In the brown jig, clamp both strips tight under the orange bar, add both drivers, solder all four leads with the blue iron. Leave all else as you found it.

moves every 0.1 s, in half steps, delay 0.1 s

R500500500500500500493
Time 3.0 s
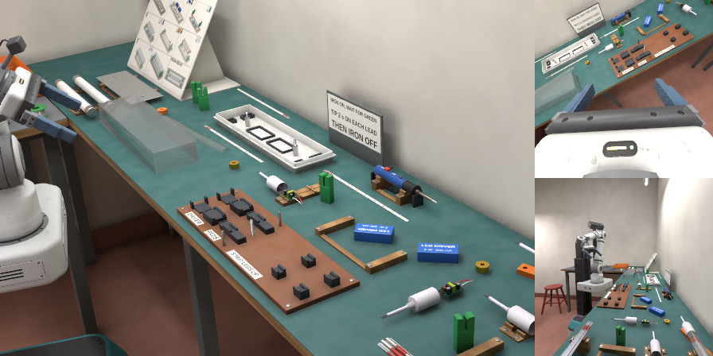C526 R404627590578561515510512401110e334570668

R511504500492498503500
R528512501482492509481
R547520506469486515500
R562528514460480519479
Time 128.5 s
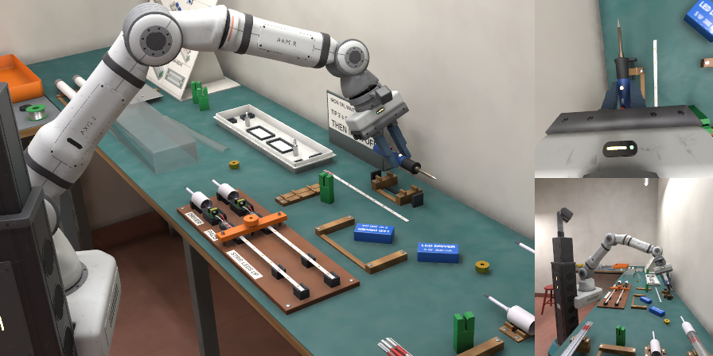C526 R554667610542590485417531454021e441592598

R398454494519500512500
R382486496523500515500
R375500494523500515500
R374502493523500515500
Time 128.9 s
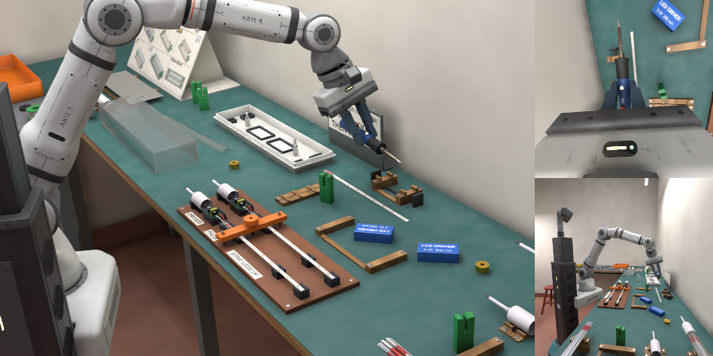C526 R534656609535594497414531458021e425579593

R373502495524500515500
R373500495524500515500
R373500495524500515500
R373500495524500515500
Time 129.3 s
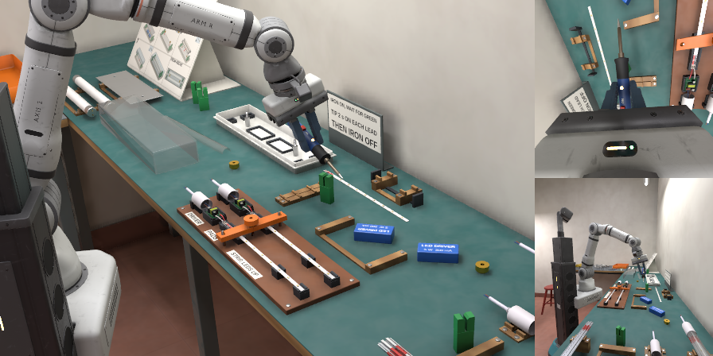C526 R508656608526596513412529463021e405570587

R373500495524500515500
R375500494524500515500
R375500494524500515500
R376500494524500513500
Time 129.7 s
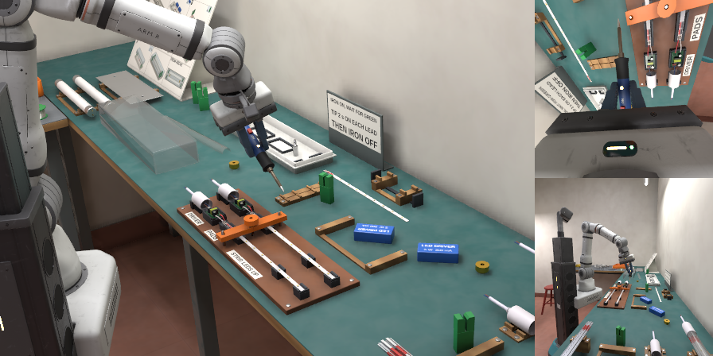C526 R481656606517594530409526468021e385566583

R390508495521500511500
R411520496517500511500
R448530498511500507500
R478532499
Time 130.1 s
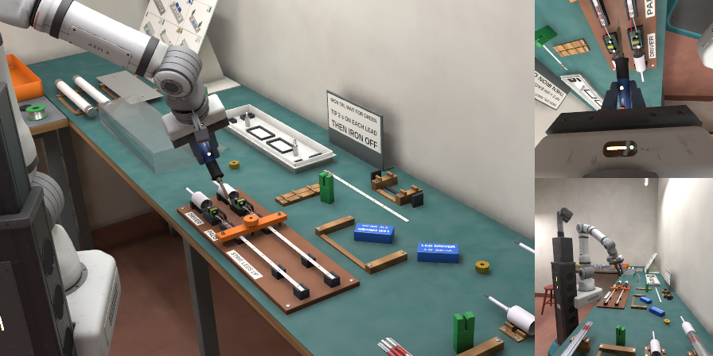C526 R458658605510589544407524472021e369566582

R496522499
R500508500
hold
hold
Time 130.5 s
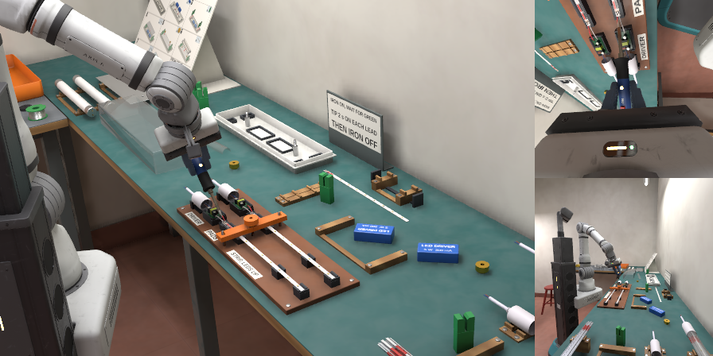C526 R456662605509589546407523472021e369566583

hold
hold
hold
hold
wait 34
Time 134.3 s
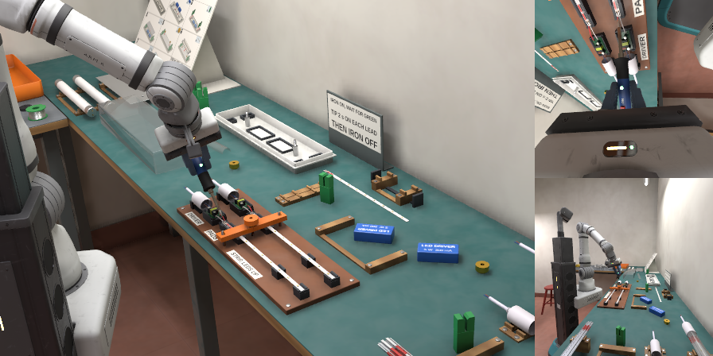C526 R456662605509589546407523472021e369566583

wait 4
R501506497
R503514497
R503514497
R502510499
R500506500
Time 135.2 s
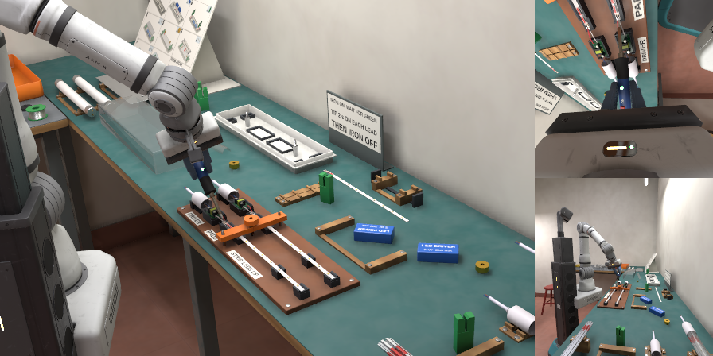C526 R456665604508589546407523472021e371565582

R500502500
hold
hold
hold
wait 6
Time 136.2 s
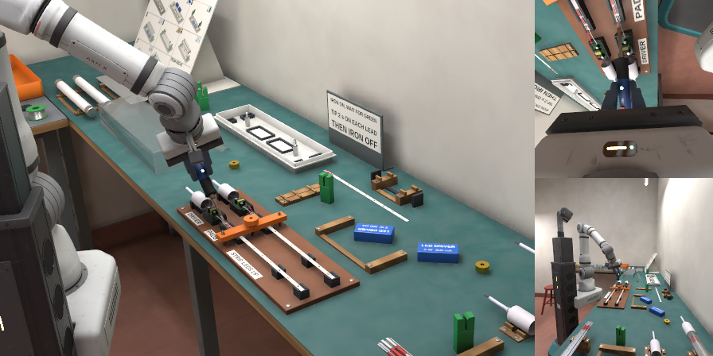C526 R456665604509589545407524472021e371565582

hold
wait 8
R500496500
R500494500
R500494500
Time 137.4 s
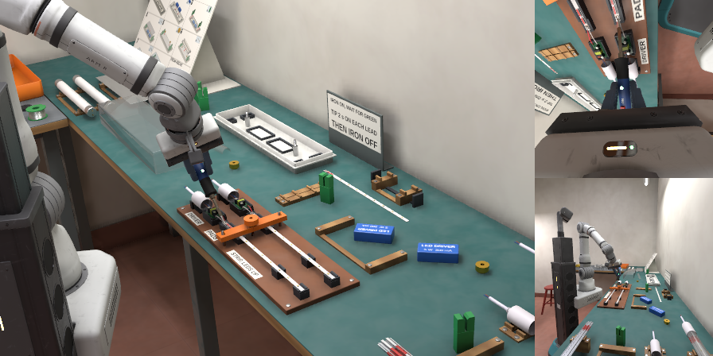C526 R456665604509589545407523472021e371565582

hold
hold
hold
R503500503
R506502504
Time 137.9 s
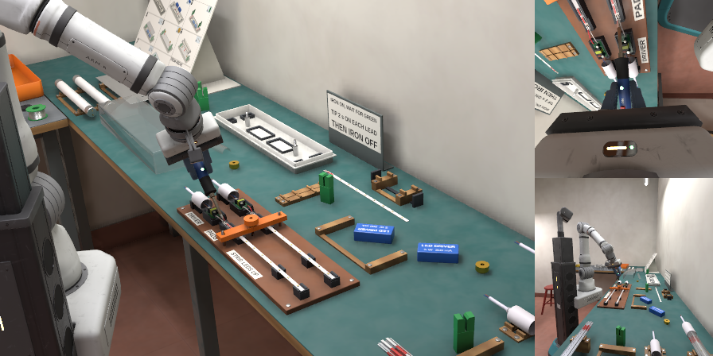C526 R456664604509589546407523472021e371565582

R505504502
R503504501
R500502500
hold
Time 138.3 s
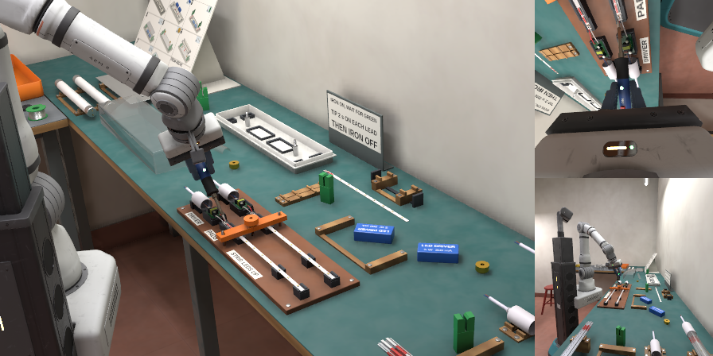C526 R457665605509589546407523472021e372565582

hold
hold
hold
hold
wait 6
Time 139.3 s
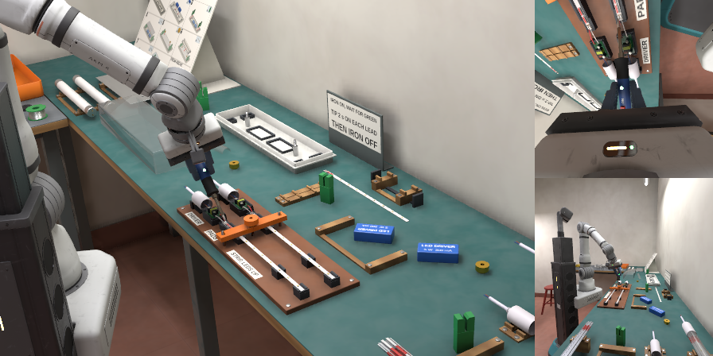C526 R457665605509589546407524472021e372565582

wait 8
R500494500
R500490500
R500486500
R500488500
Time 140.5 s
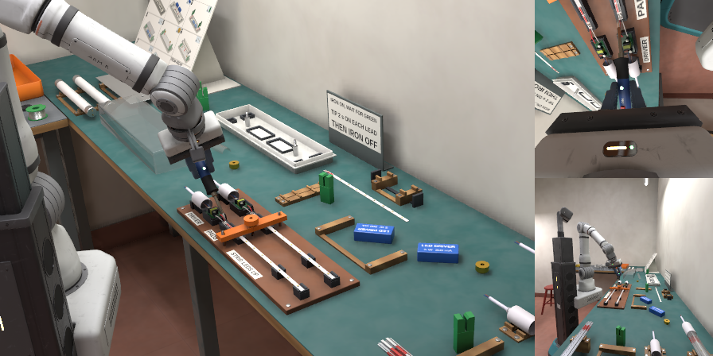C526 R457664605509589546407523472021e372565582

R500492500
hold
hold
hold
R516500509
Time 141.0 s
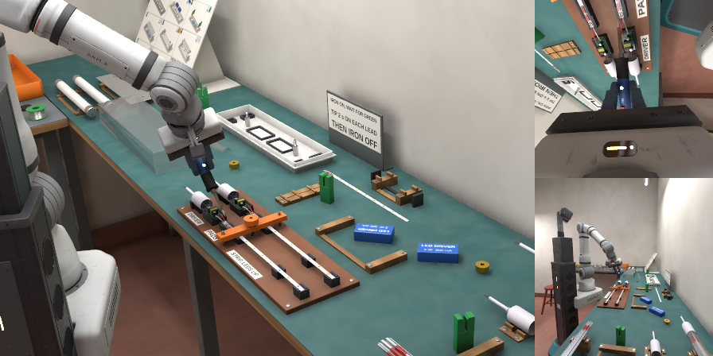C526 R457663605509589546407523472021e371565582

R535500519
R547500525
R547500525
R539504520
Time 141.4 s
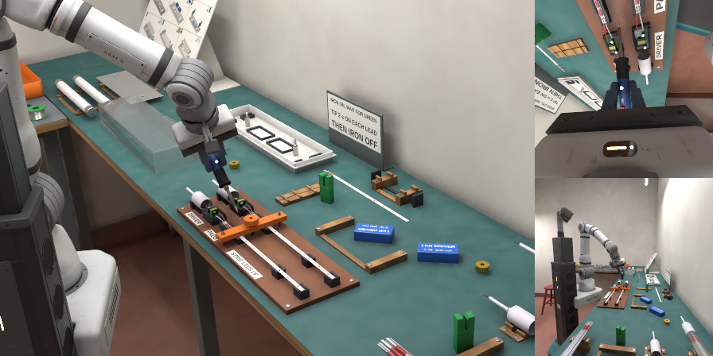C526 R464663609508589545407523472021e377565582

R526510514
R513512506
R505510502
hold
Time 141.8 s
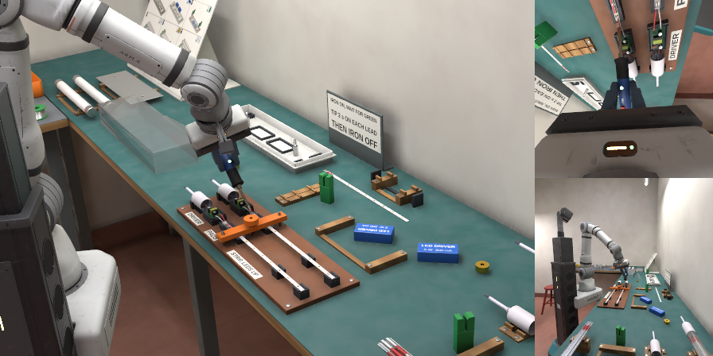C526 R469665612508589546407523472021e384566582

hold
hold
hold
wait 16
R500496500
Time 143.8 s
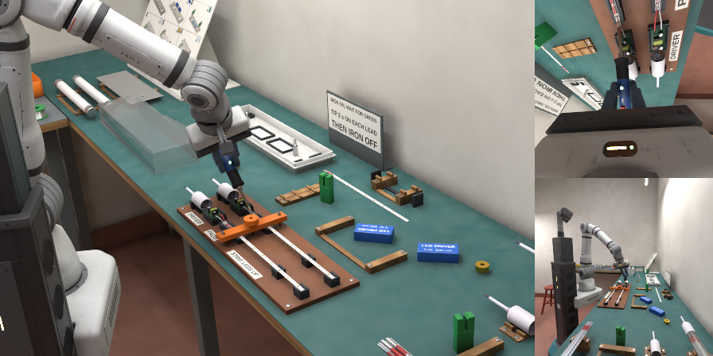C526 R469665612509589545407523472021e384566583

R500494500
R500494500
hold
hold
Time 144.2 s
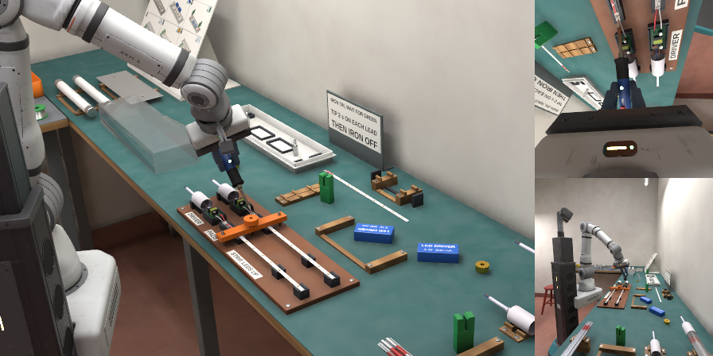C526 R469664612509589546407523472021e384566583

hold
R501504502
R503506503
hold
hold
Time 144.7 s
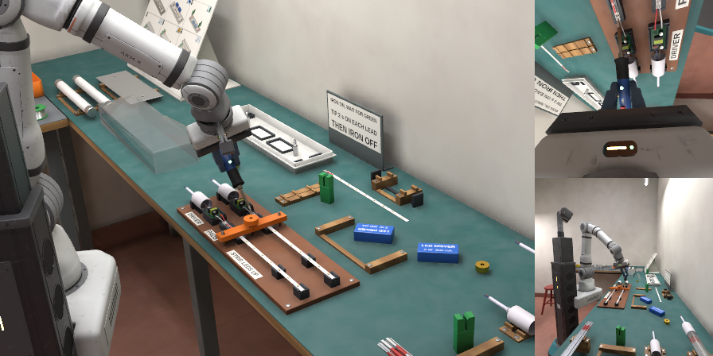C526 R470665612508589546407523472021e385566583

R500500500
hold
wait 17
R503496501
R504494501
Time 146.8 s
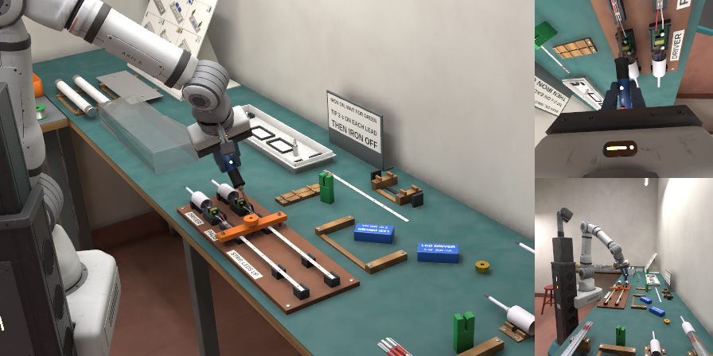C526 R470665612509589546407523472021e385566583

hold
R500498500
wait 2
R500502500
R500506500
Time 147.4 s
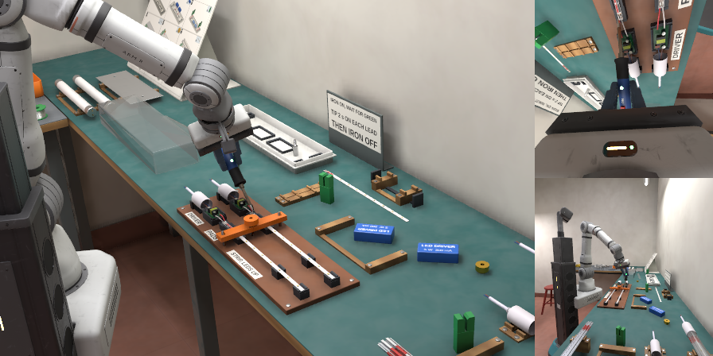C526 R470665612509589546407523472021e385566583

hold
hold
hold
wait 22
R504474499498500501500
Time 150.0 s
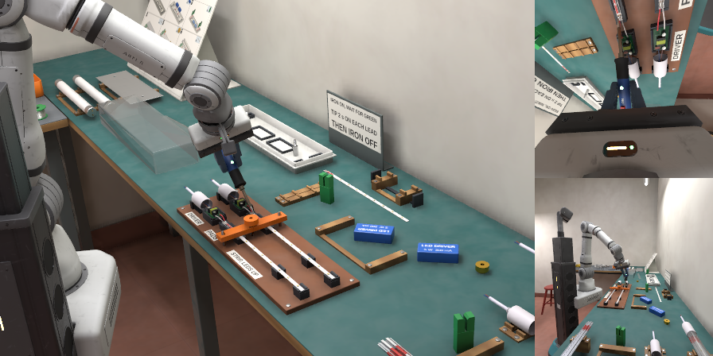C526 R470665612509589546407523472021e385566583

R516454498496500499500
R557460499487500494500
R599482496477500489500
R624496496472500487500
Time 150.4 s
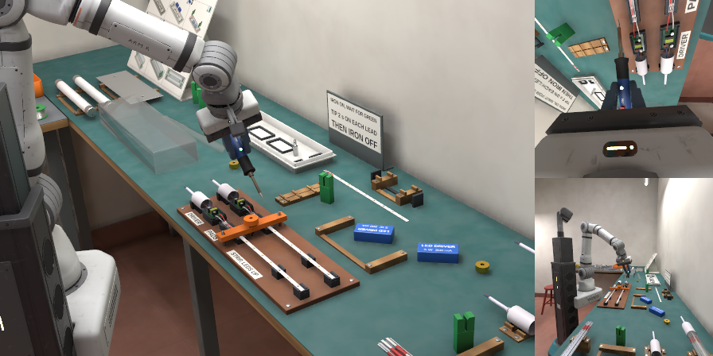C526 R478658612511591539407524471021e386566583

R630500495470500483500
R632500495470500483500
R635500496470500483500
R635500496470500483500
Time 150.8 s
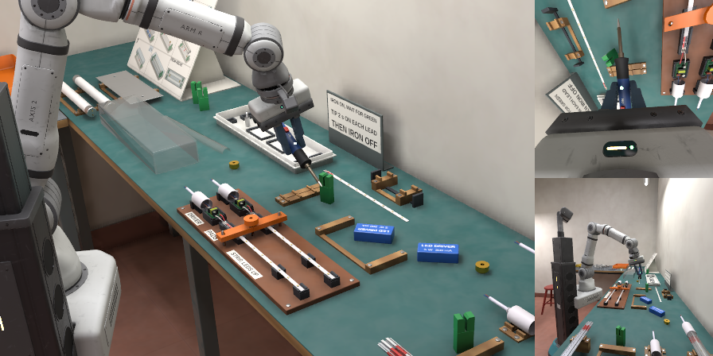C526 R506658611521596519410526465021e404570586

R634500494470500481500
R634500494470500481500
R632502495470500481500
R626516497472500480500
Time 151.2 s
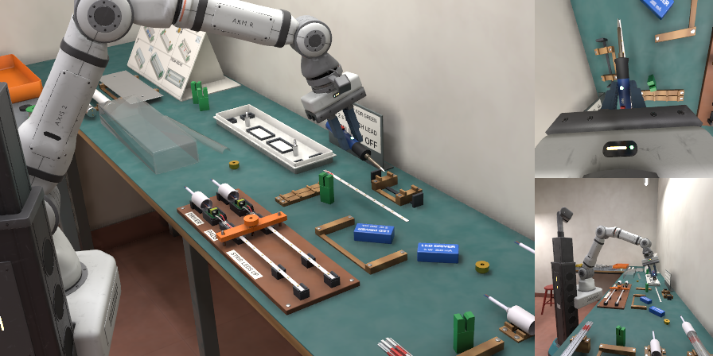C526 R534658610533595498414529459021e424579592

R613534495475500484500
R578560497483500487500
R540580498491500493500
R513570500
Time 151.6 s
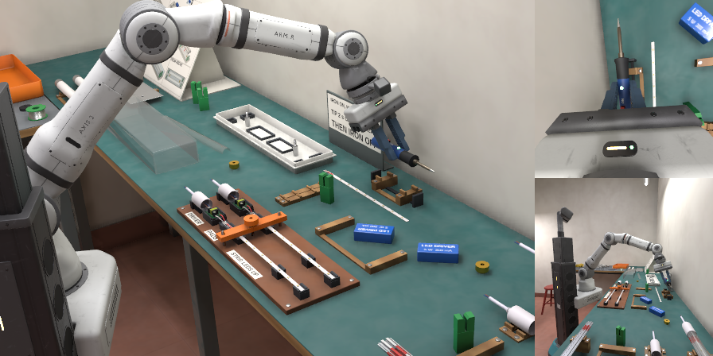C526 R554668610542589484416531455021e441591598

R502550499
R497526499
hold
hold
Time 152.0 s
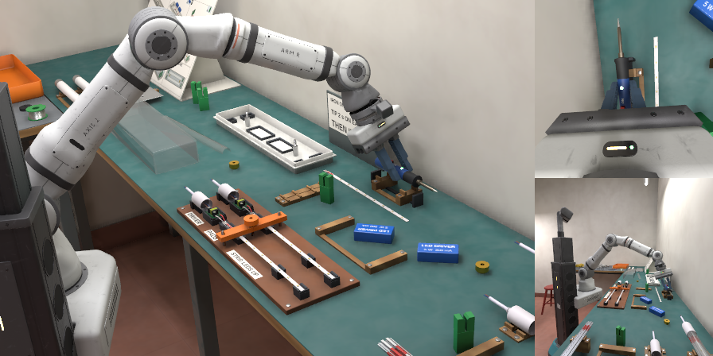C526 R555677610543589483417531454021e444595599

hold
R498506501
R497514503
R497518503
R498516501497500499500
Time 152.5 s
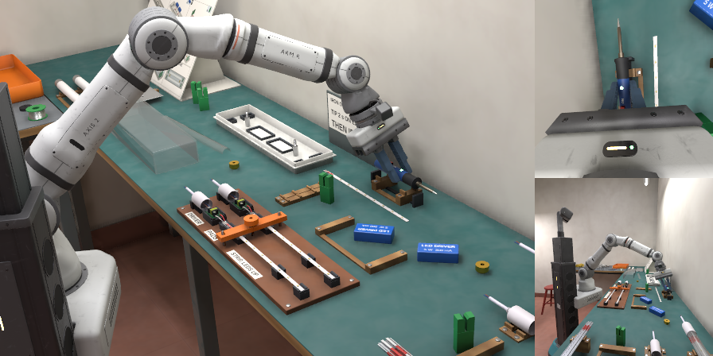C526 R555678610542589483417531454021e444595599

R500516500
R500514500500500500500
R500508500
hold
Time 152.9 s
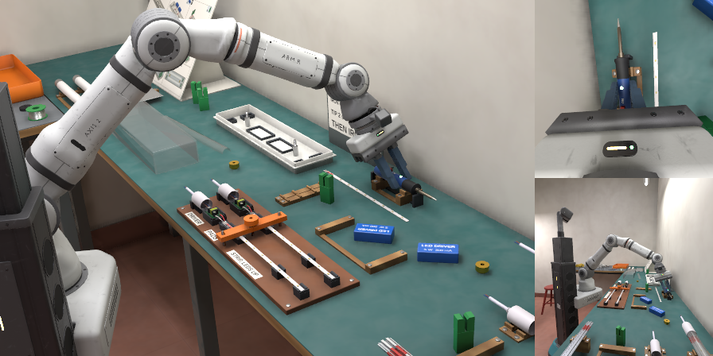C526 R555682611543589483417531454021e445596600

hold
R500502500500500500519
hold
hold
hold
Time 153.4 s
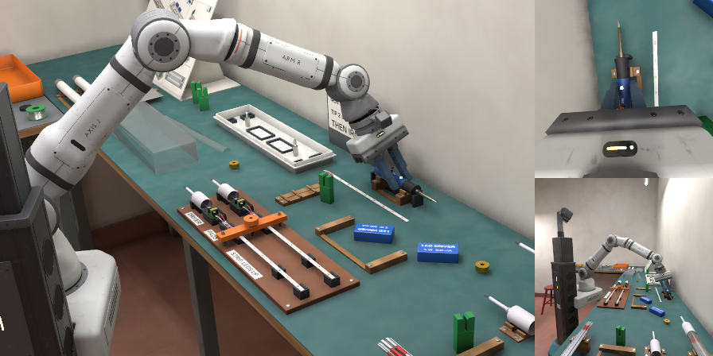C526 R554682610543589484417531455026e445596600

R500500500
hold
hold
hold
R491478503
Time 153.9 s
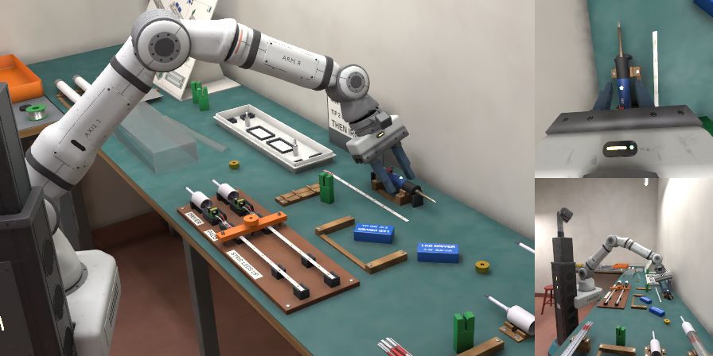C526 R554682611543589483417531454040e445596600

R477454508
R461432514
R444424516503498501500
R421436516511496502500
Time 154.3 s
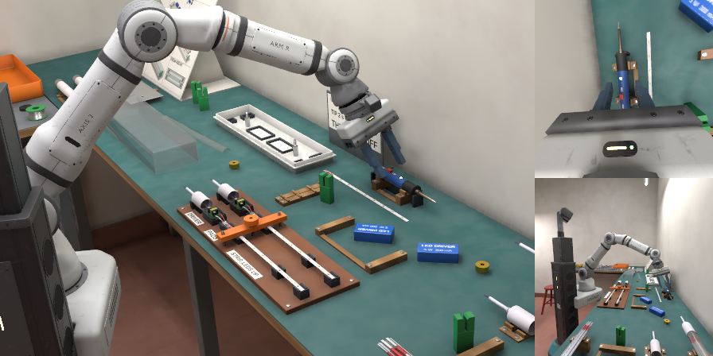C526 R549672613543589484417532454040e440591600

R398458513518496504500
R386482509520496503500
R381496507518496504500
R378502504515498505500
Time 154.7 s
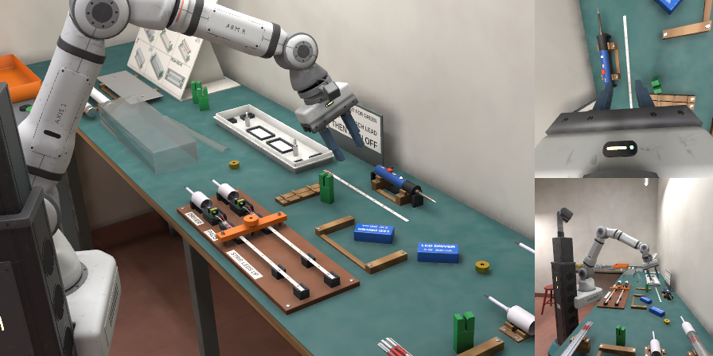C526 R527664615542591496418536456040e422578595

R378504504508498505500
R379504501501498504500
R381504501495500504500
R380506499491502503500
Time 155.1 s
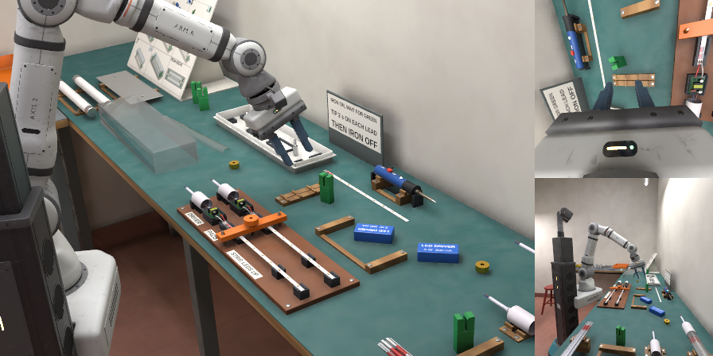C526 R501665615540592501418536456040e402569590

R382508498486502503500
R390506495484502504500
R403506497482502504500
R427504497484502502500
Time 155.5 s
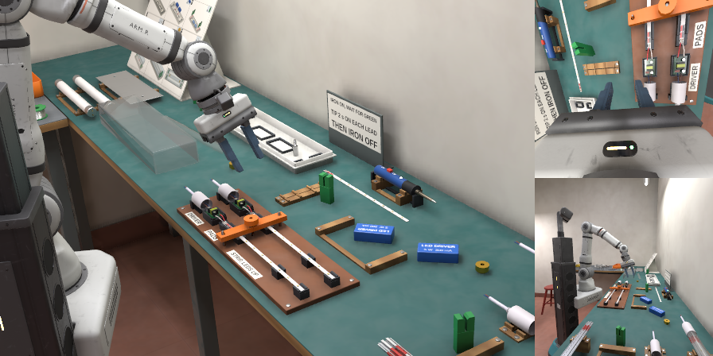C526 R477666614538592491416530454040e384566586

R452502498488502502500
R476502498494502502500
hold
hold
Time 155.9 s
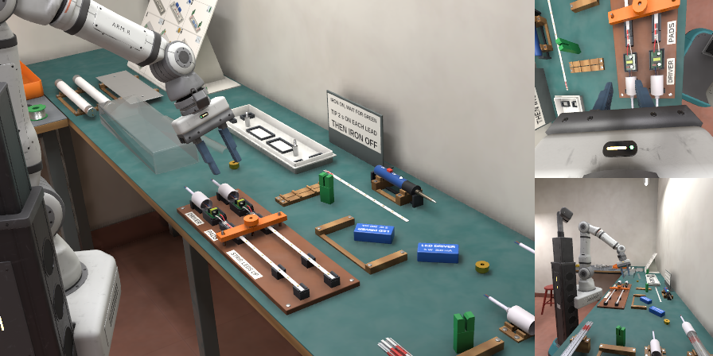C526 R468667614537591484415526454040e377565583

hold
R501524502501500497500
R499548504502502495500
R499560504
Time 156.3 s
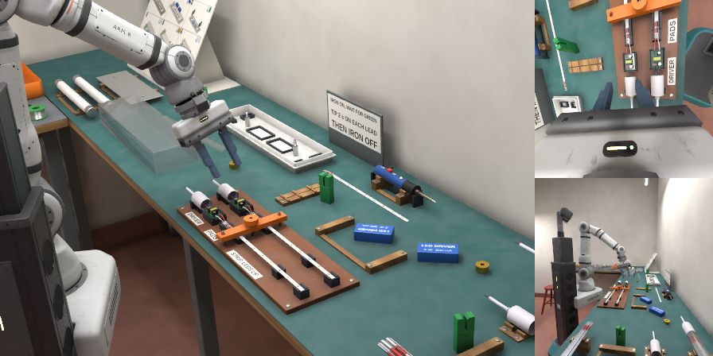C526 R468670614538591484416528454040e378565584

R499558503
R499546503502500499500
R498530501
R500514500
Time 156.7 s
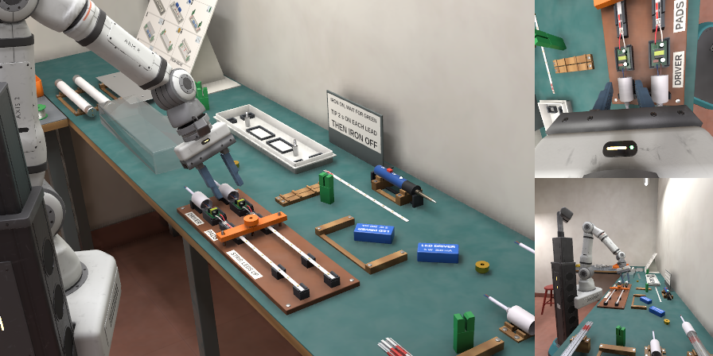C526 R468681615539591485416529455040e385566588

hold
R500500500
R500500500500500500460
R500500500
hold
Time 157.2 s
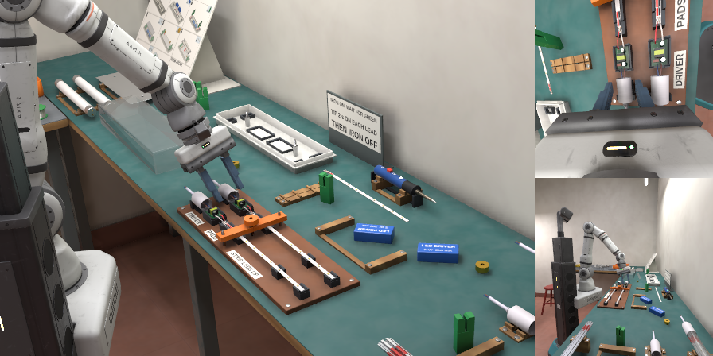C526 R468682615539591485416529455040e386566589

hold
hold
hold
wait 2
R500472500
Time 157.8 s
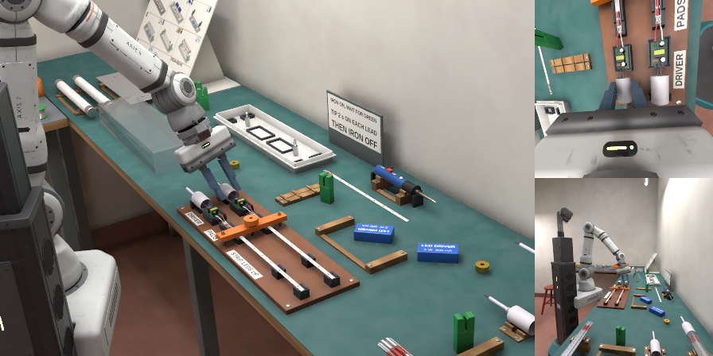C526 R468682615539591485416529455026e386566589

R508446504
R533438516
R569448532499500503500
R595474544497500503500
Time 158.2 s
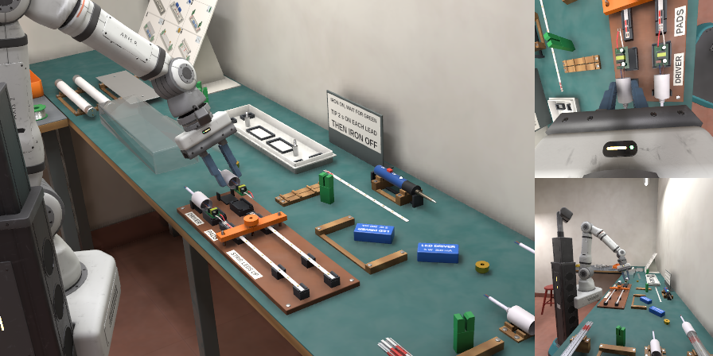C526 R471673616540591485416529455026e383566587

R601504549497500503500
R579542537
R549566523500500500500
R520562510
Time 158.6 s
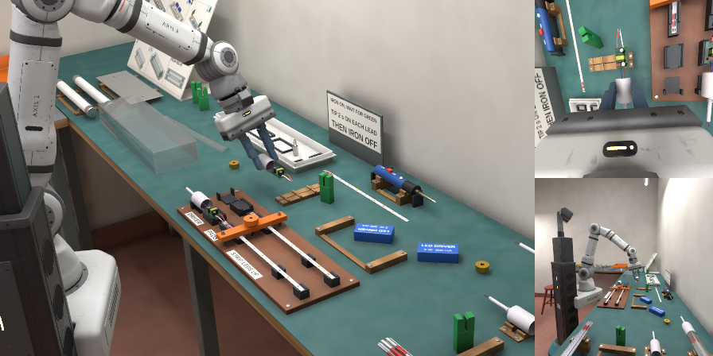C526 R490674625537592483415526454026e400570596

R506548504
R498528501
R500516500
R500512500
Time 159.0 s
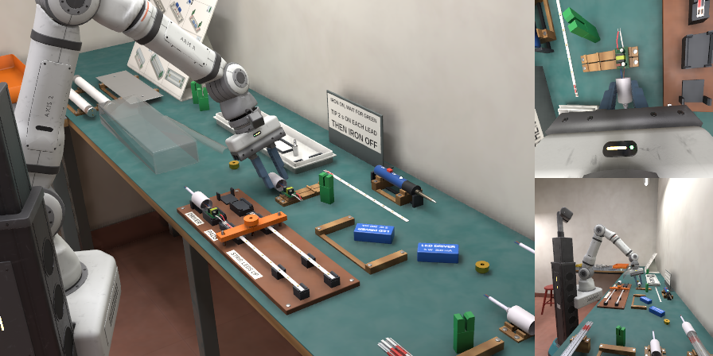C526 R493684627537591484415526454026e408573601

R499510498
R498506501
hold
hold
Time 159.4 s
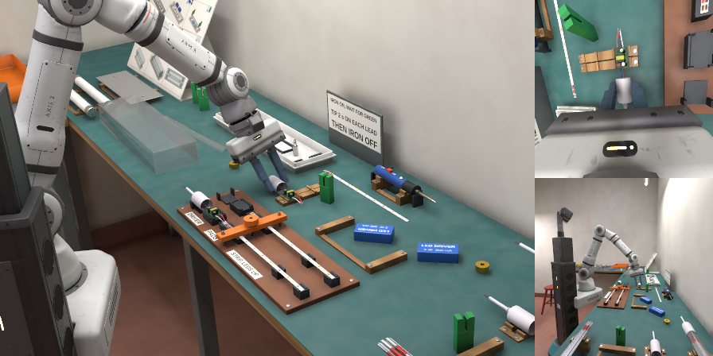C526 R493686627538591484415527455026e408573601

R498506501499500503512
hold
hold
hold
hold
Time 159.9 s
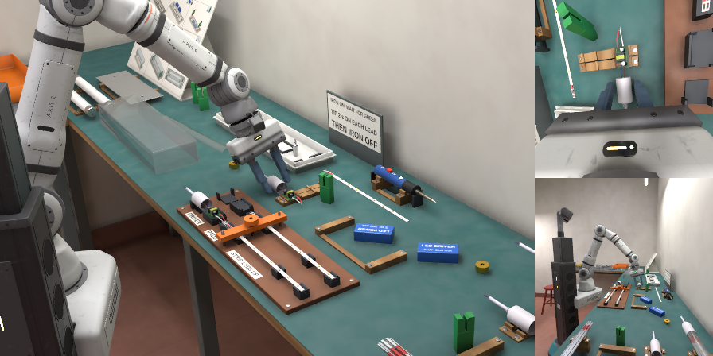C526 R493686627537592483415526454037e409573601

hold
R490478502
R479454506
R469424509502504499500
